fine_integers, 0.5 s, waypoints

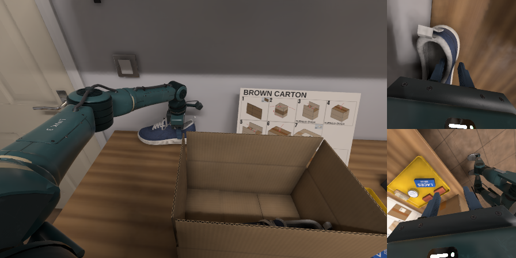R 357 -358 182, 1 21 -98, -100 1 -1, 55. L 612 364 61, 8 3 -100, -90 -42 -8, 32. Base. Head 27 38. Camera 106 39 550, 70 36 -62, 45 -89 0
35674,-35840,18232,-21039,21152,2123,5543,61179,36373,6056,-25952,16490,-796,3240,0,0,0,4717,6629

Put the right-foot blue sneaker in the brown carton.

35685,-35810,18229,-21040,21153,2124,5543,61161,36404,6096,-25885,16580,-819,40,2,-20,9,4708,6628
